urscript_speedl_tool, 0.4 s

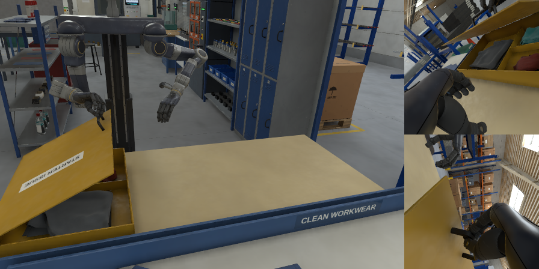R -438 481 1231, 50 60 -63, 86 -44 26, 0, tips 15 42 124, 21 52 126, 4 59 125, -13 52 122, -28 52 109. L -171 558 1401, -12 95 -28, 37 31 88, 60, tips 15 -9 124, 21 -84 125, 4 -84 126, -12 -85 122, -27 -86 109. Base. Camera 809, 2 41 91, 100 -4 0

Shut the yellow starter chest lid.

speedl(in_tool([0.088, 0.003, 0.080, 0.19, -0.01, -0.20]), a=5) # right
rq_move(255) # right
set_thumb([0.000, 0.000, 0.000]) # right
set_index([0.000, 0.000, 0.000]) # right
set_middle([0.000, 0.000, 0.000]) # right
set_ring([0.000, 0.000, 0.000]) # right
set_little([0.000, 0.000, 0.000]) # right
speedl(in_tool([0.000, 0.000, 0.000, 0.00, 0.00, 0.00]), a=5) # left
rq_move(96) # left
set_thumb([0.000, 0.000, 0.000]) # left
set_index([0.000, 0.000, 0.000]) # left
set_middle([0.000, 0.000, 0.000]) # left
set_ring([0.000, 0.000, 0.000]) # left
set_little([0.000, 0.000, 0.000]) # left
set_base([0.000, 0.000, 0.000])
